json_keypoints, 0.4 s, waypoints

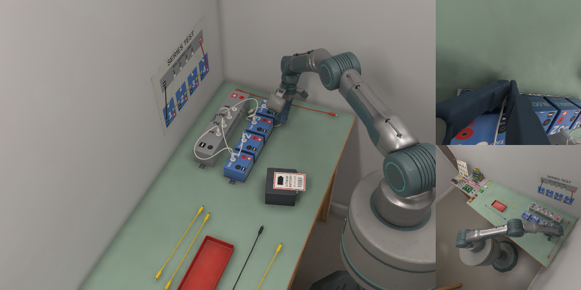R 608 -342 35, -4 34 -94, -14 93 34, 0. Camera -12 893 1447, 41 -52 -75, -83 -56 -7
{"arm": {"points": [612.9, -382.6, 147.6, 609.0, -351.3, 31.4, 606.3, -332.7, 38.2]}}

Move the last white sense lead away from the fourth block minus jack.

{"arm": {"points": [591.5, -386.5, 176.2, 587.6, -355.2, 60.0, 584.9, -336.6, 66.9]}}
